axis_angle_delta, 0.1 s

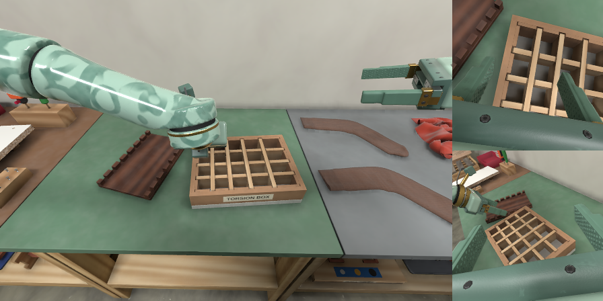R 581 -184 855, 28 93 -24, 96 -29 -1, 110. L 535 147 690, 63 16 -76, 25 -97 0, 80. Base. Head 11 43. Camera 175 16 1013, 72 14 -68, 19 -98 0

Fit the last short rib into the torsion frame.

right position: 0.0 0.0 -0.1
left position: -1.0 0.2 0.6; rotation: 0.58 0.67 0.46 0.3
base: 0.0 0.0 0.0
